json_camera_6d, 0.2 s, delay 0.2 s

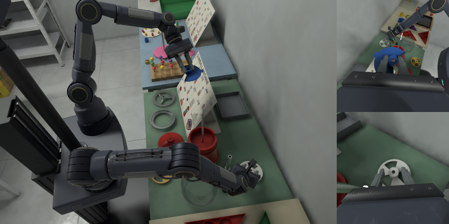R 383 270 1049, 55 -6 83, 77 43 -47, 48. L 85 -186 970, 43 90 1, -88 42 -24, 27. Base. Camera 1050, -10 -65 -75
{"right": {"position": [0.383, 0.270, 1.049], "rotation": [0.332, -0.901, -0.280, 0.767, 0.431, -0.475], "gripper": 0.048}, "left": {"position": [0.085, -0.186, 0.970], "rotation": [0.222, -0.096, -0.970, -0.877, 0.416, -0.242], "gripper": 0.027}, "base": [0.000, 0.000, 0.000]}

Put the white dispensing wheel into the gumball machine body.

{"right": {"position": [0.390, 0.276, 1.065], "rotation": [0.332, -0.901, -0.280, 0.766, 0.431, -0.478], "gripper": 0.048}, "left": {"position": [0.085, -0.186, 0.970], "rotation": [0.222, -0.096, -0.970, -0.877, 0.416, -0.242], "gripper": 0.000}, "base": [0.000, 0.000, 0.001]}
